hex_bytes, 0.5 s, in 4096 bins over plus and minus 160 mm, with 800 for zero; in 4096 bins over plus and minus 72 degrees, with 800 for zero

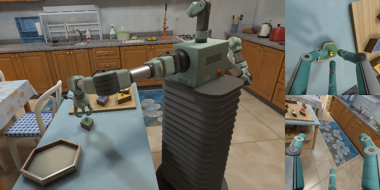R 471 372 1505, -78 40 48, 56 9 82, 142, tips 0 -82 147, 71 41 147, -71 41 147. L -368 566 954, -12 93 35, -32 -37 87, 31, tips 0 23 147, 20 -12 147, -21 -12 147. Base. Camera 665, -2 43 90, 100 4 0

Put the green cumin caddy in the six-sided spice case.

8008008008008008000008008008008008008008008008007CA7F88387FC7F8808C82800800800800800800800800800800800800
